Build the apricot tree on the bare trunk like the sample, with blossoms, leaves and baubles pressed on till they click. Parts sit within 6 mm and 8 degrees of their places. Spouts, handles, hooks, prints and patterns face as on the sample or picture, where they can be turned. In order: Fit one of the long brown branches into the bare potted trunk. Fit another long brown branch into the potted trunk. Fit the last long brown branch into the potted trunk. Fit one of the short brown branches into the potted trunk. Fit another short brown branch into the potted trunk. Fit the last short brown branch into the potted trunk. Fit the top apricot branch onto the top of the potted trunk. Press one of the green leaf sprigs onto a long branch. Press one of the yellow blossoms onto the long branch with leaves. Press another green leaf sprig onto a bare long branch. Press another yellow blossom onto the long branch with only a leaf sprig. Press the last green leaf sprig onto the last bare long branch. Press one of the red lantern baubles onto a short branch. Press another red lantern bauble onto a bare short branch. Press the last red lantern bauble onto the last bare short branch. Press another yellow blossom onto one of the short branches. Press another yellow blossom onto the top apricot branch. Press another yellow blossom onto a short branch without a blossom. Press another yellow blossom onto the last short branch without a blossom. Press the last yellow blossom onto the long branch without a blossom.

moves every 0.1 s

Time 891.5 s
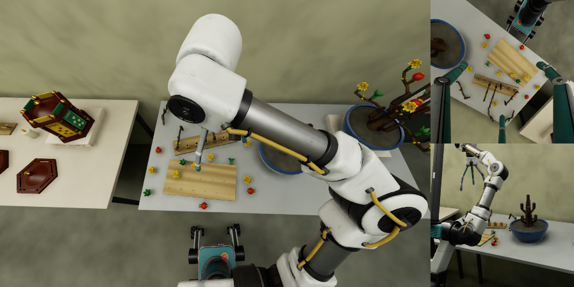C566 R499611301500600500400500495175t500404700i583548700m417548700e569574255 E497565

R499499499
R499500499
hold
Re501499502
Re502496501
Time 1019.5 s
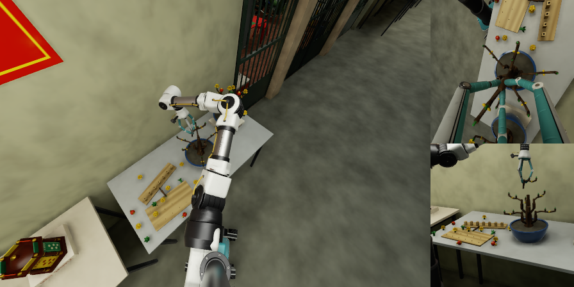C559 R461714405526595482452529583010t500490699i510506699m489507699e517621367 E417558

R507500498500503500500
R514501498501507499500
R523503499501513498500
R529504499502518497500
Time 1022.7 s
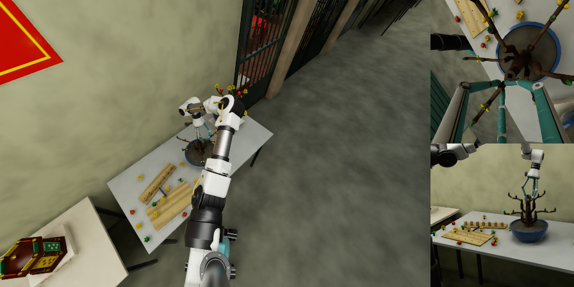C558 R480741405519593467529526592010t500490699i510506699m488506698e517623368 E417558

Rt499511496i484492494m519492493
Rt499513495i482491493m521491492
Rt499513495
hold
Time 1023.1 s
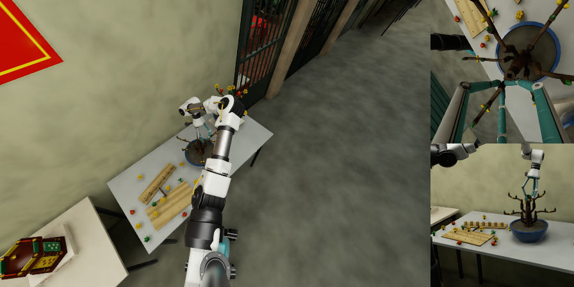C558 R480741405519593467529526592009t500491699i509506699m489506698e517623368 E417558

R500504498t499515494i478489491m524488489
R501508498t499516494i477489490m525488489
R501513497t499516494
R501516497t499516494
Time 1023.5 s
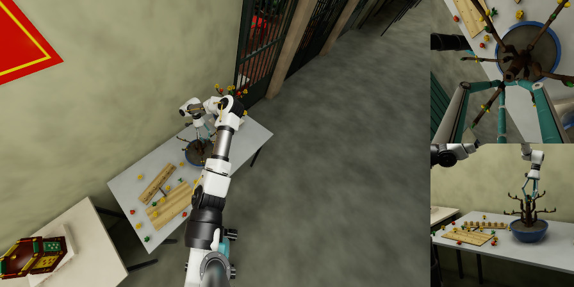C558 R480743406519593468529526592009t500491699i509506698m489506698e516624369 E417558

R501518497t499516494
R501518498
R500518498
R500515498
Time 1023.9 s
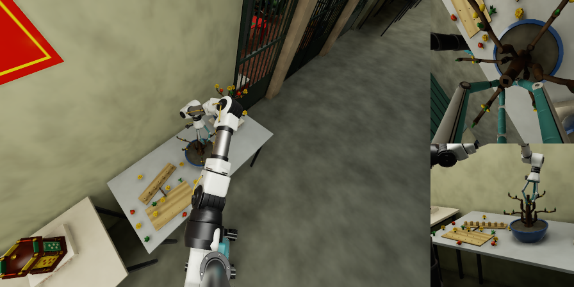C558 R480748406519593468529526592009t500491699i509506698m489506698e515627370 E417558

R500512498
hold
Rt499517493i480490492m527491489
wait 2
R500502498t500518493i479488491m524488490
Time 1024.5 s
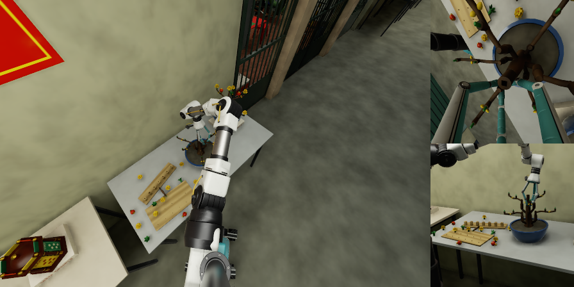C558 R480749406519593468529526592009t500490698i508505697m488505698e515628371 E417558

R500499499t500514495i484491494m518491493
R500498499t500505498i494497498m506497498
Rt500499500i500501500m500501500
Rt500499500i501501500m499501500
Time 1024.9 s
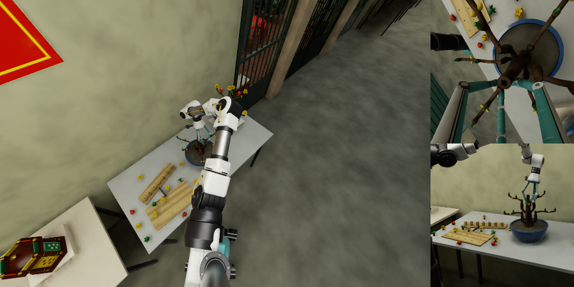C558 R480748406519593467529526592012t500488699i509505698m486505699e515627370 E417558

Rt500499500i502501500m499501500
Ri501501500
hold
R501499499
R501499500
hold
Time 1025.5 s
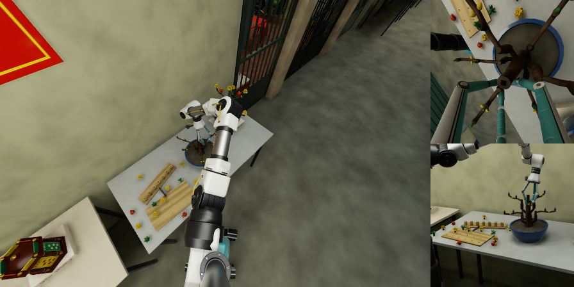C559 R480749405519593467529526592015t500487699i511506698m485506699e515627370 E417558

Rt500500499
Rt500501499m501500500
Rm502499500
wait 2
R500492500
R499484502t500499499i502501500m499501499
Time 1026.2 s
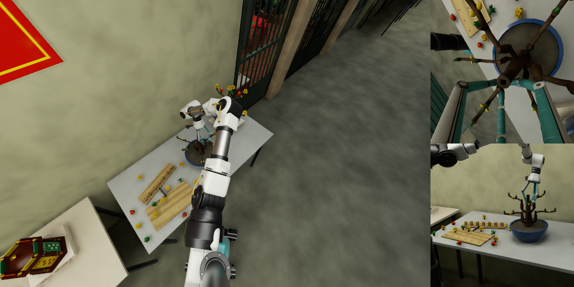C559 R480748405519593467529526592014t500486698i510506698m486506699e515627369 E417558

R498471503500499501500t500492500i507504501m494505500
R497460503500497502500t500491500i507504501m493506500
R498447501501493503500t500493501i506503501
R496440496501490504500t500498501i503502501m499502501
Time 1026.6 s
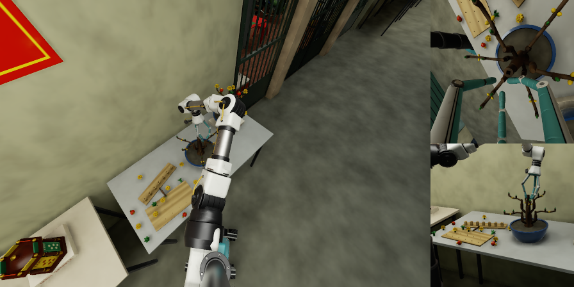C559 R479734407519593469524526593032t500477699i518510699m480512699e518622367 E417558

R484445483502487505500i502501501
R471458469502485506500
R459475458502484506500
R453488452502483507500
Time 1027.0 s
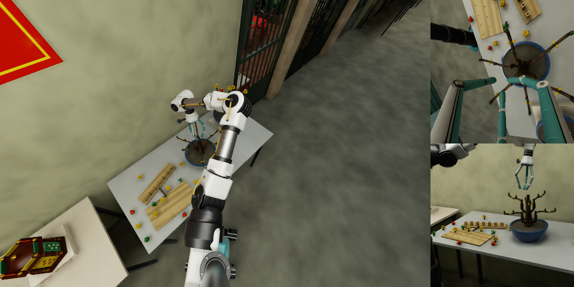C559 R469721398517595475506525597032t500477699i519511699m481512700e522614362 E417558

R451498450501482507500
R450503450502481507500
R451506450502481507500
R450508450503480507500
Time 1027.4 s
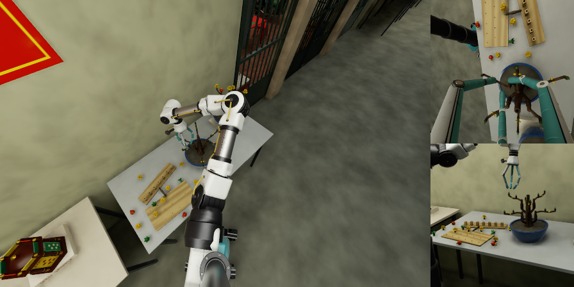C558 R452723382515597481483522596032t500477699i519511699m481512700e521615363 E417558

R451511450503479506500
R452514451503479506500
R453519452503478506500
R454523453503478506500
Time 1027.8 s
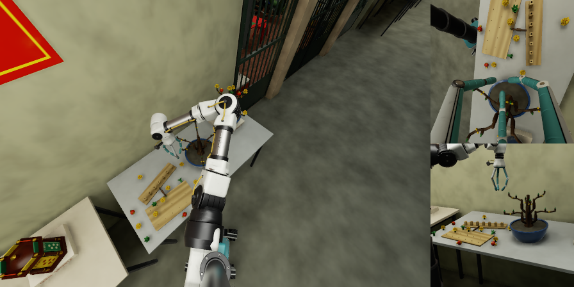C558 R436728367513598488458516589032t500477699i519511699m481512700e514622368 E417558

R456529453503478505500
R457533455504478505500
R459538457504478504500
R462541460504478504500
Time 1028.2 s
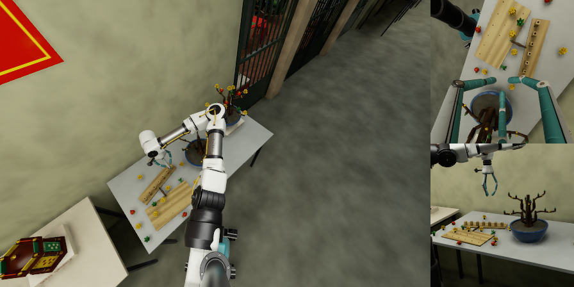C558 R421740353510599496435510576032t500477699i519511699m481512700e503642375 E417558

R465546462504478504500
R467549464504479503500
R469552467505479503500e468582488
R471554469505480502500
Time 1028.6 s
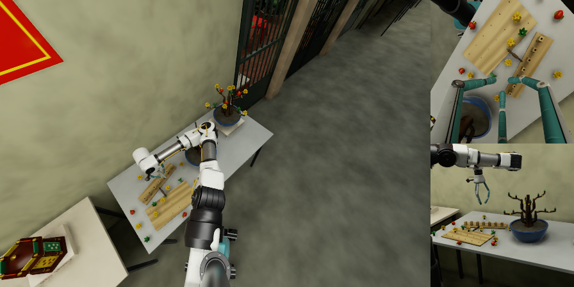C558 R410757342508600502418505558032t500477699i519511699m481512700e491675375 E417558

R475557472505481502500
R478560474505482502500
R480562477505483501500
R482563479504484501500
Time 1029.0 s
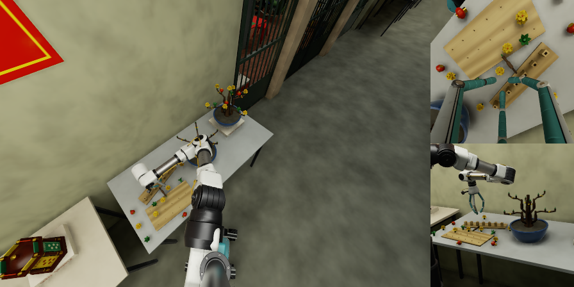C558 R402777335506599509408502540032t500477699i519511699m481512700e481695367 E417558

R484557481504486501500
R487549485503488501500
R491538488503491501500
R494528492502494501500
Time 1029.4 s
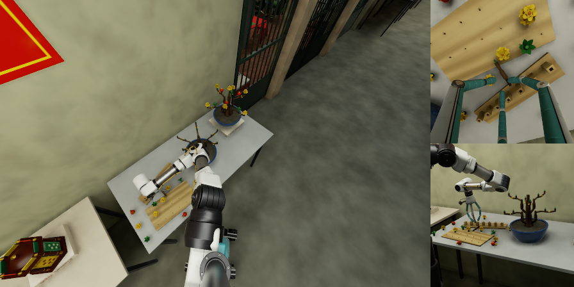C558 R397794330504599513404500527032t500477699i519511699m481512700e477707360 E417558

R497516494
R499507497
hold
R501499499500500500500
hold
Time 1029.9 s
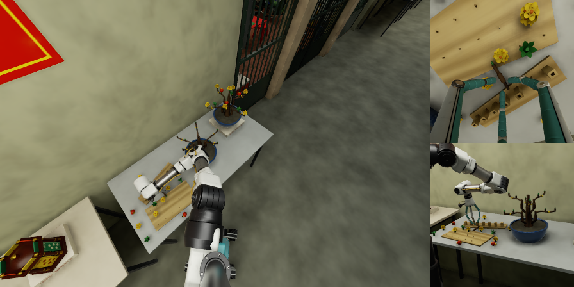C558 R396797330503599514403499525032t500477699i519511699m481512700e476710358 E417558

hold
R501505500498501498500
R502511501496502496500
R502517501496502495500
R502520501497502496500
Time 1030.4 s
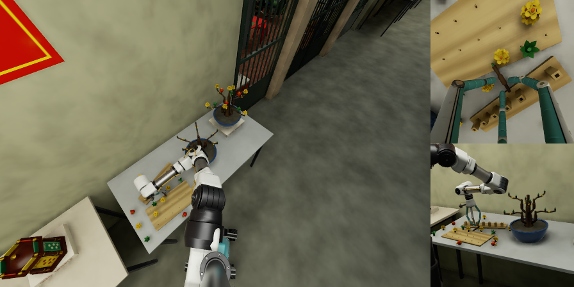C558 R397800330506599511404503526032t500477699i519511699m481512700e475710358 E417558

R502519501498501498500
R502516501t500502500i499499500m502499500
R502511501t500503499i495497498m505497498
R501508500t500501500i499499500m501499500
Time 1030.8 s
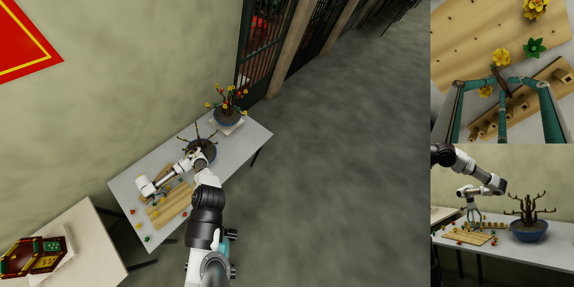C558 R398807331509599508404506527028t500479699i518510699m482511699e474713356 E417558

Rt500502499i496498499m504497499
Rt500506499i493496498m507495498
Rt500500501i501501501m499500501
Rt500497501i502501501m498501501
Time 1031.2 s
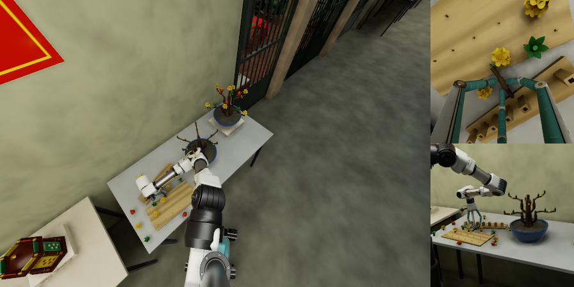C558 R397808331509599508404506527020t500482699i514508698m487507698e474713356 E417558

Rt500501500i497498500m502500500
Rt500508498i489494497m511494497
Rt500512497i486492495m515492495
Rt500499500i499499500m500501500
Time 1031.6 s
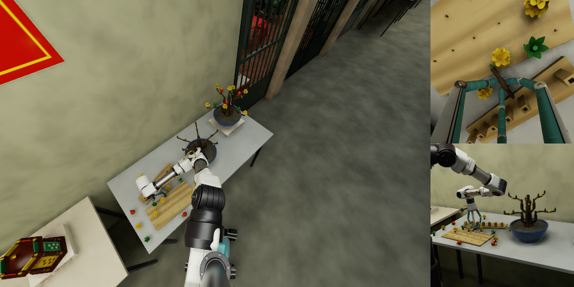C558 R398808331509599508404506527016t500484698i513509699m489504698e474713356 E417558

Rt500502500i494494498m502502500
Rt500505498i488490495m506501498
Rt500509497i486490494m510498497
hold
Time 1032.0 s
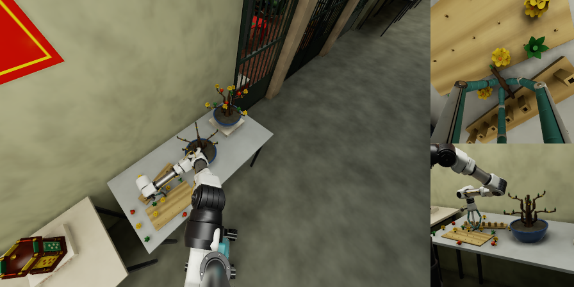C558 R398808331509599508404506527016t500484698i513508699m489505698e474713356 E417558

Rt500507498i487490494m510499497
Rt500506498m509500497
hold
Ri488490495m509501498
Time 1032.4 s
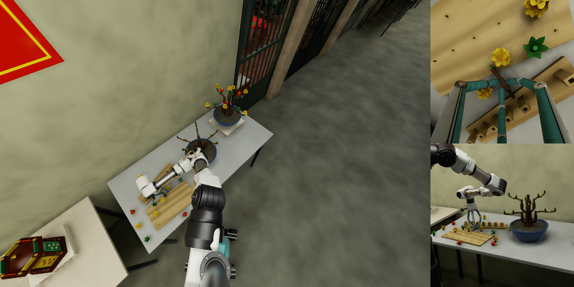C558 R398808331509599508404506527015t500485698i513508699m490504697e474713356 E417558

hold
hold
R501491499
R502482500
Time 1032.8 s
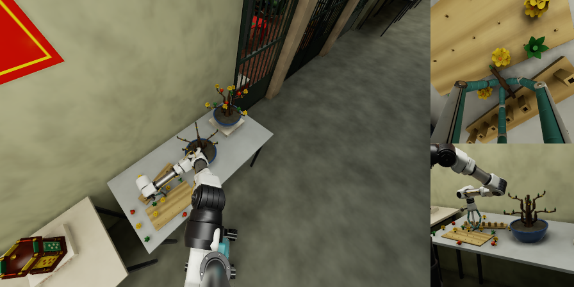C558 R398808331509599508404506527015t500485698i514508699m491505698e475713356 E417558

R505469503500503503500
R510460508499507506500
R518449515497513510500e537455534
R522440520495518514500i487489494m508502498e547436541
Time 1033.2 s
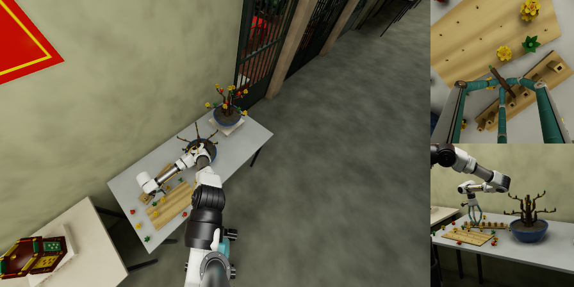C558 R399798332505600508405502532015t500485698i514508699m491505698e481705362 E417558

R525438522493521516500
R524440521492521517500
R523445519491521516500
R521448517490520515500
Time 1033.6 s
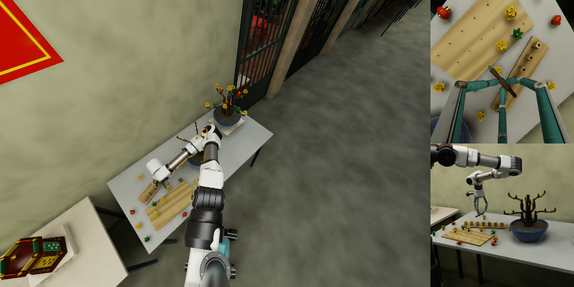C558 R406776340485599500418487556015t500485698i515508699m491506698e496675375 E417558

R520451515489520515500e517369503
R522450518487522516500t501505499i486490494m507501498e522377489
R527446523484525518500e538394477
R533443528480527519500e555414469
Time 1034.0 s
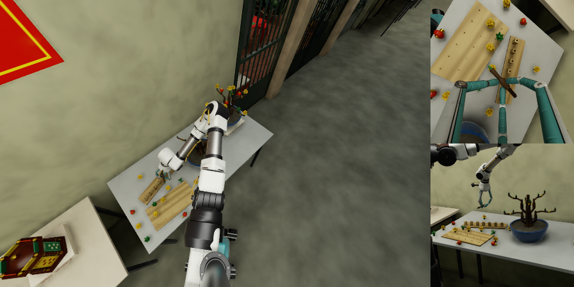C558 R412760346466594493438483577015t500485698i515508699m491506698e504633374 E417558

R536444530477527519500
R537447530474527519500
R538451532473526519500
R537454534472525518500t501505499i485490494m506502499
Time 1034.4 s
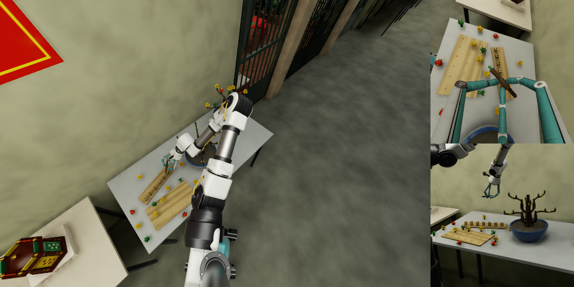C558 R421741356443580483468497595015t500485698i515508699m491506698e525614362 E417558

R537456535471523517500e502460476
R538458537470521516500
R540460539468519516500e482483496
R543462542466517516500e482499506
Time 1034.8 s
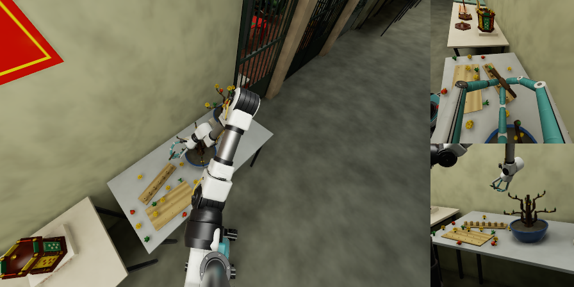C558 R433725369424560477492526596015t500485698i514508699m491506698e525602354 E417558

R545465544465515516500
R547470546465513515500
R549476548465511515500
R550486550466509514500
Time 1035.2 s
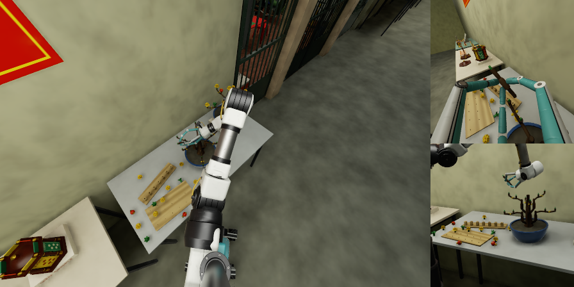C558 R448713385411535472499561579015t500485698i514508699m491506698e522606359 E417558

R550498550467506513500
R546509546471504511500
R539518540476502509500
R529520530482501507500
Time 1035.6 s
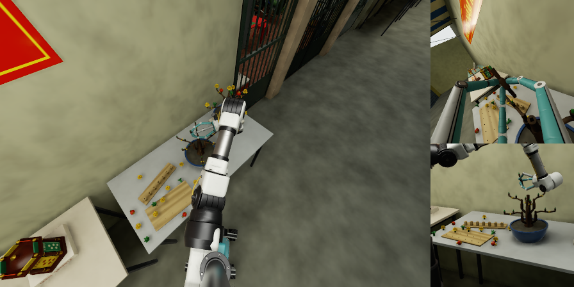C559 R464712401406513469494584553015t500485698i514508699m491506698e519628369 E417558

R520520521487501505500
R511514511492501504500
R505507504
hold
